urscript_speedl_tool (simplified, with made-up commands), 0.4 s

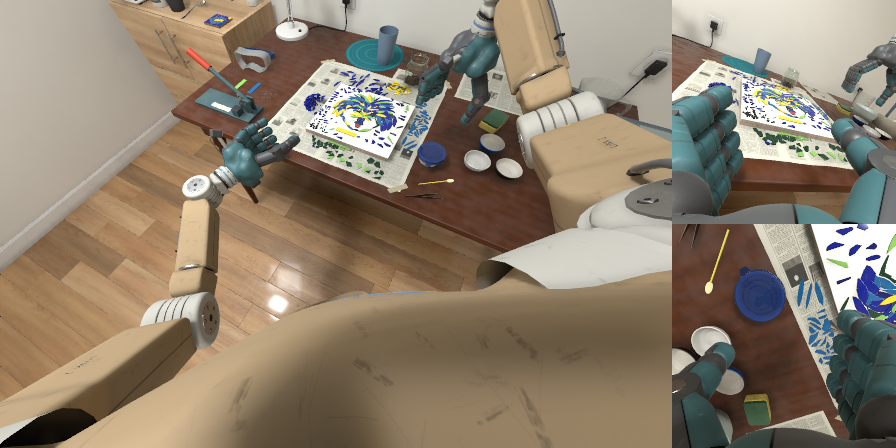R 336 440 621, 0 100 0, -61 0 79, 115, tips 0 -72 180, 43 69 184, 14 69 184, -14 69 184, -43 69 184. L -174 496 534, 67 0 74, 68 -41 -61, 111, tips 0 70 180, 43 -66 183, 14 -66 183, -14 -66 183, -43 -66 183. Camera 612, 0 90 44, 100 0 0

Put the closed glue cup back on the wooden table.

halt
